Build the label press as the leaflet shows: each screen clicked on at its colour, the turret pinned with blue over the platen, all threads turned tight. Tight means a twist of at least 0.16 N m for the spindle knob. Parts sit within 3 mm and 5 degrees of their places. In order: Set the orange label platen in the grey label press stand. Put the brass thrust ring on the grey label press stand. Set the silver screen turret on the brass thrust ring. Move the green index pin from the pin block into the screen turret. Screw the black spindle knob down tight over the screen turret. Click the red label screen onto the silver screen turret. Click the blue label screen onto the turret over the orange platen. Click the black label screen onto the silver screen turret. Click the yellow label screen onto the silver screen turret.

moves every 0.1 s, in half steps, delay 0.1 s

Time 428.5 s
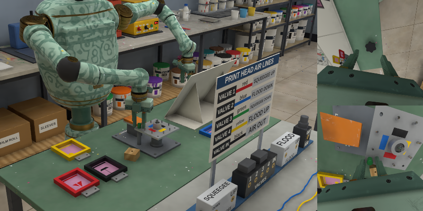C523 R479680622500600500596500473028e417606591 L539682765500600500461500592064e497579800

R474446448500506500500 L500526500500576500500
R454472411501510502500e436482452 L500526500502574499500
R443496391501512502500e424494452 L499528498502550499500
R442510387498512501503e424500460 L499530498500520500500
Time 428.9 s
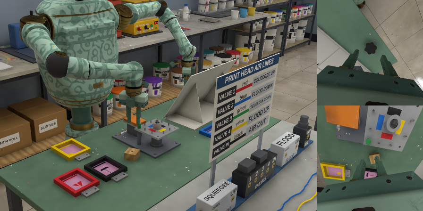C523 R472670608500600500595500468028e409600583 L540688765500600500513500599064e500581798

R444518388498512501500e427500467 L500520500500504500500
R448516395500512500500
R455514412500510500500 L498500501
R466510436500508500500
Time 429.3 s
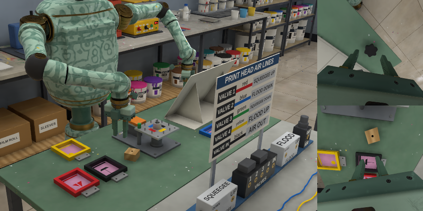C523 R460674585500600500591500459031e393600575 L540691765500600500518500598064e502583796

R483504468
R496500491
R500500500498500501500
hold
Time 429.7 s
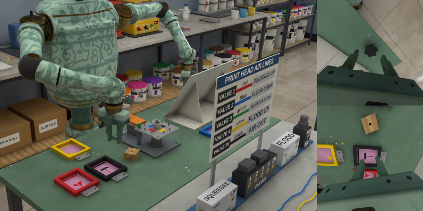C523 R457675579500600500590500457031e388600574 L540691765500600500518500598064e502583796

L500504500
L498524501
L498544504499500498500
L499544503
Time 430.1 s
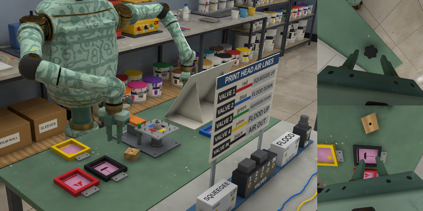C523 R457675579500600500590500457031e388600574 L539695765500600500518500598064e503584795

L498532504
L498516501
hold
hold
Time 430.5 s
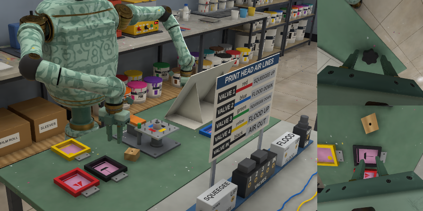C523 R457675579500600500590500457031e388600574 L539701766500600500518500598064e506587792

L500498500500500500472
hold
hold
hold
hold
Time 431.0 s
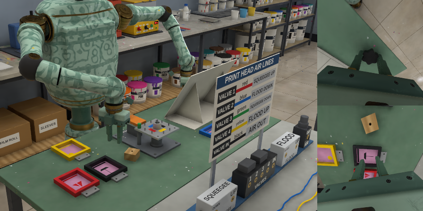C523 R457675579500600500590500457031e388600574 L539701766500600500518500598040e506587792

hold
R485504471500504500500 L497462495500498500500
R470508441500506500500 L491424487500496500500
R454514415500510500500 L476408461500494500500e460466537
R446516399499512498500 L458412432498490501500
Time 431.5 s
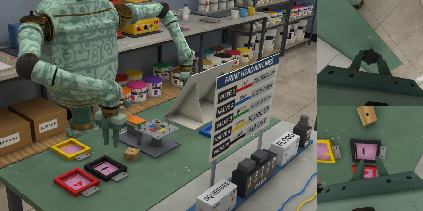C523 R453676571500600500589500454031e385599573 L538691764501600500515500599040e502583795

R445518395499512498500 L445436409499488503500
R449518399500512500500 L436460396501490502500
R456514414500510500500 L435476390500490500500
R462510427500508500500 L432480386498488501500
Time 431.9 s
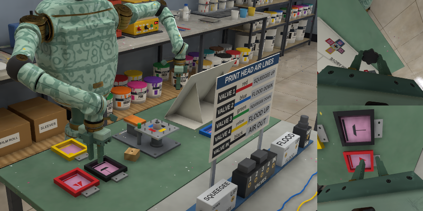C523 R442680549500600500584500446031e378600572 L526678743500600500508500600040e500581797

R471508447500506500500 L432482386498488501500
R482506466497504499500 L438482387498490501500
R490504482 L445482383498488501500
L449482382499488503500
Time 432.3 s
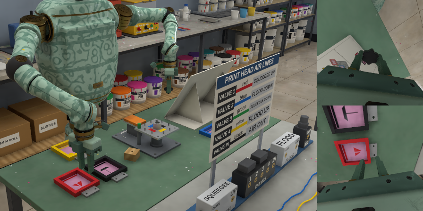C523 R436682538500600500582500443031e378601572 L512674718500600500500500600040e510589787

L456482378498488501500e560542385
R500498500 L461480374500488500500
L468480374500488500500
L474480373498488501500
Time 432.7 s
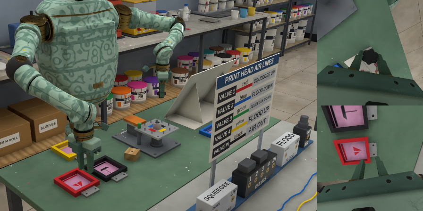C523 R436682538500600499582499443031e377601572 L503671692500600501491499600040e523598763

L481480373498488501500
L487480371498490501500
L493482369498490501500
L496482370498488501500
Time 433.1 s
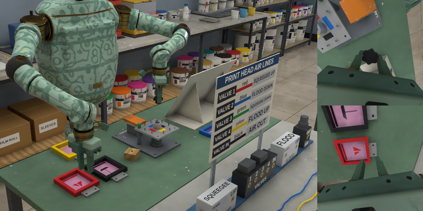C523 R436682538500600499582499443031e377601572 L500667664500600501483499599040e527601733

L497482371497488499500
L498484376497490499500
L501490391497492499500
L500498411497492499500
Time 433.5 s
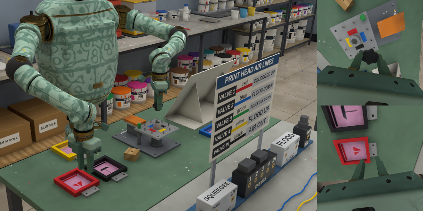C523 R436682538500600499582499443031e377601572 L500663636499600501475499597040e522599707

L502510438
L502518464
L503514486
hold
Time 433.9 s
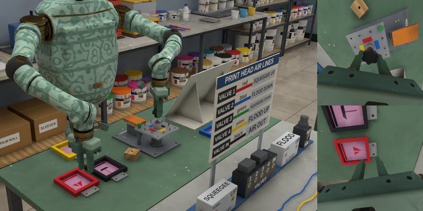C523 R436682538500600499582499443031e377601572 L500665624500600500472500596040e515600695

hold
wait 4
R499498503
hold
hold
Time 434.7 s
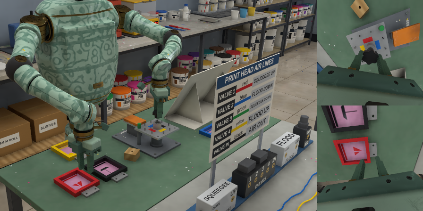C523 R436682538500600499582499443031e377601572 L500666624500600500472500596040e515601695

L498504501
L497508499502498499500
L497508499
L498508501500500500500
L498514501
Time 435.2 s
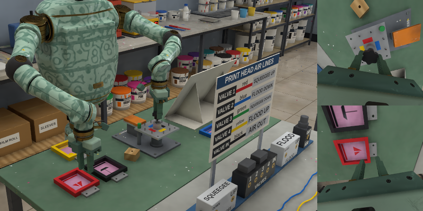C523 R436682538500600499582499443031e377601572 L500667624500600500471500596040e515602694

L500518500
L500514500
R500500500
hold
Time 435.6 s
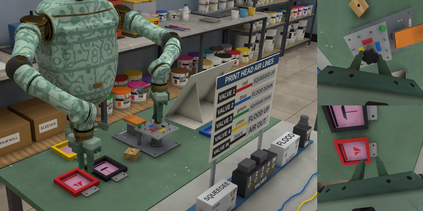C523 R436681538500600499582499443031e377601572 L500670624500600500471500596040e514604694

hold
L500498500500550500500
L500498500500598500500
L500498500499616498500
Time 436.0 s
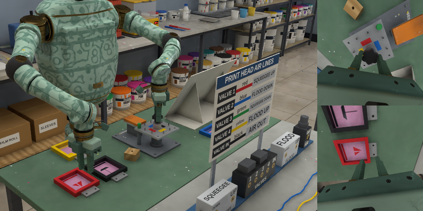C523 R436682538500600499582499443031e377601572 L500670624500600501497499600040e514604694

L500498500499618498500
L500498500500620500500
L500498500497620499500
L500498500497620499500
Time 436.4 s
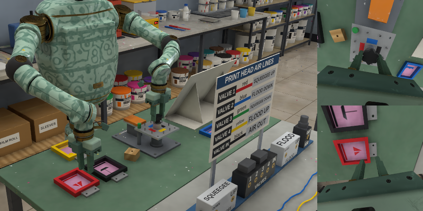C523 R436682538500600499582499443031e377601572 L499670624500600501575500566040e513607695

L500498500500618500500
L500498500499620498500
L500498500497620499500
L501498502500618500500
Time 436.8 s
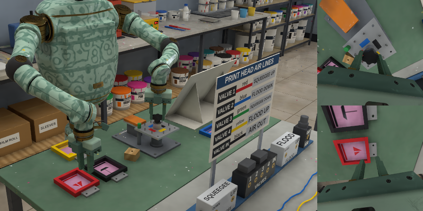C523 R436682538500600499582499443031e377601572 L499671624500600500598500482040e512610695

L501498502499618498500
L501498502497620499500
L501498502499620498500e492518503
L501498502499620498500
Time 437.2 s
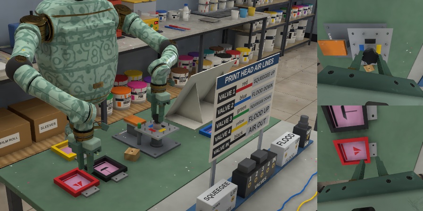C523 R436682538500600499582499443031e377601572 L499671624500600501548501412040e511613696

L501498502497620499500
L503498501497620499500
L503498501497618499500
R501498502 L503498501497620499500
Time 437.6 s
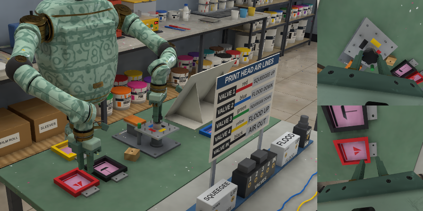C523 R436682538500600499582499443031e377601572 L499671624500600501461501408040e510616696

L503498501497618499500
L503500501497620499500
L503500501497618499500
L503500501498618501500
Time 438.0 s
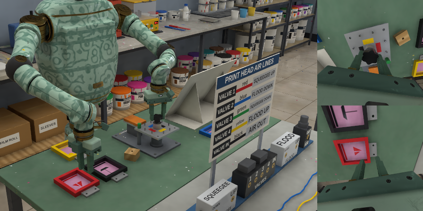C523 R436681538500600499582499443031e378601572 L499671625500600501404500474040e508618696

L503500501498610501500
L503498501498570501500
L503498501498526501500
hold
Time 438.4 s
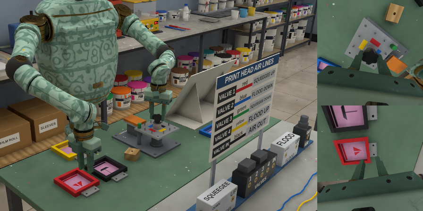C523 R436682538500600499582499443031e378601572 L499671624500600501407500536040e508619696

hold
L500500500500500500500
hold
hold
hold
L500500500500500500500
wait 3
L500500500500494500516
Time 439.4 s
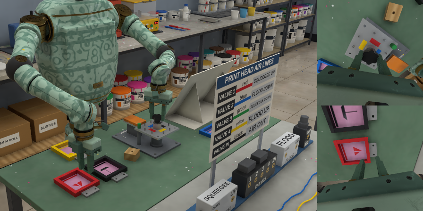C523 R436681538500600499582499443031e378601572 L499671624500600501407500538040e508619696

L500500500500464500500
L501498502500432500500
L501498502500406500500
L498498501500390500500
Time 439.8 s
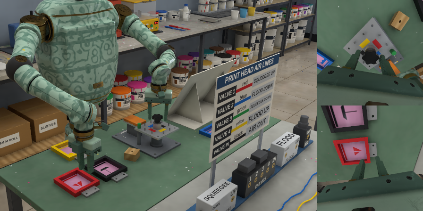C523 R436682538500600499582499443031e378601572 L500671624500600500400500503056e508619696

L498500501500382500500
L498500501500380500500
L497498499501382502500
L498498501500380500500
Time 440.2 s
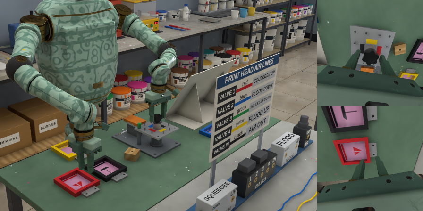C523 R436682538500600499582499443031e378601572 L499671624500600500434500425056e509617696

L498500501500382500500
L500498500500380500500
L500498500501382502500
L500500500501382502500
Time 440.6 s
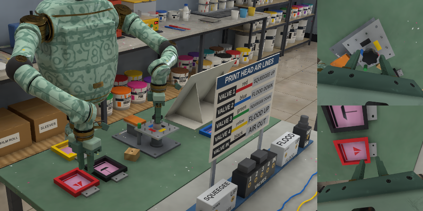C523 R436682538500600499582499443031e378601572 L499671624500600500517500402056e511614696

L500500500500380500500
L498498501500380500500
L498498501500380500500
L500498500501382502500
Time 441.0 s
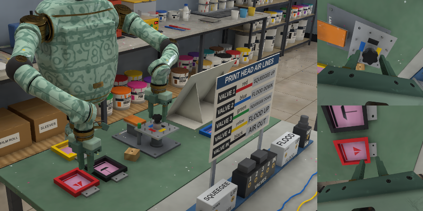C523 R436682538500600499582499443031e378601572 L499671624500600500588500453056e512611696

L500500500501382502500
L501500502500382500500
L498498501500382500500
L498498501501382502500
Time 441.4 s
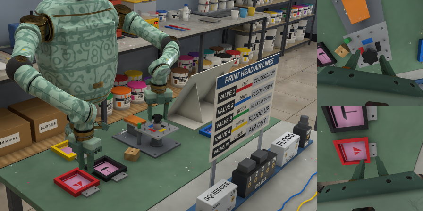C523 R436682538500600499582499443031e378601572 L500671624500600500592500539056e513608695

L498498501501380502500e502492499
L499500503500380500500
L500500500500380500500
L500498500500388500500
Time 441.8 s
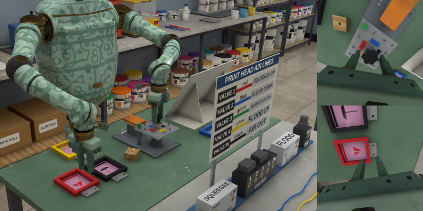C523 R436682538500600499582499443031e378601572 L499671624500600500527500596056e513606695

L498498501500432500500
L498500501500484500480
L500498500500540500500
L500498500500582500500
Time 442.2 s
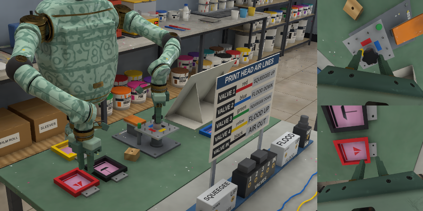C523 R436682538500600499582499443031e378601572 L499671624500600501491499600040e514604694

L500498500500606500500
L500498500498616501500
L500498500498620501500
L500498500499620498500
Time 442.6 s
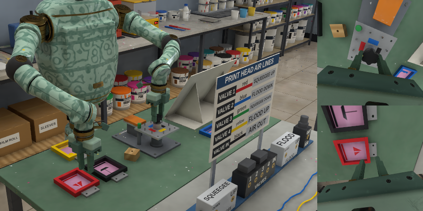C523 R436682538500600499582499443031e378601572 L499671624500600501565500576040e513606695

L500498500499618498500
L500498500498618501500
L500498500498618501500
L500498500497618499500
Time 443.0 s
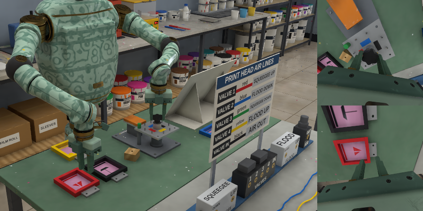C523 R436682538500600499582499443031e378601572 L499671624500600501600500496040e512609695

L500498500497618499500
L500498500499618498500
L500498500499620498500
L500498500497620499500
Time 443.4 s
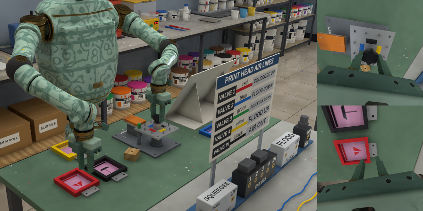C523 R436682538500600499582499443031e378601572 L499671624500600501560501420040e511612696

L501498502497620499500
L501498502497620499500
L501498502497618499500
L501498502497618499500
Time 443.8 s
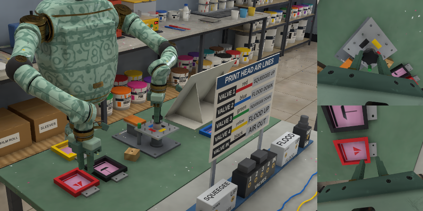C523 R436682538500600499582499443031e378601572 L499671624500600501474501403040e510614696

L501498502497618499500
L501498502498620501500
L501498502498620501500e492518503
L501498502498620501500
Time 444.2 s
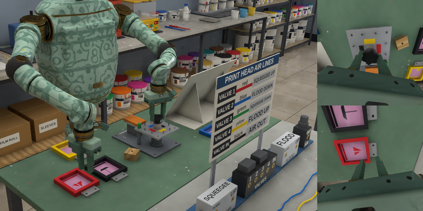C523 R436682538500600499582499443031e378601572 L499671624500600501408501460040e509617696

L501498502498618501500
L503498501498610501500
L501498502498568501500
L501498502498524501500
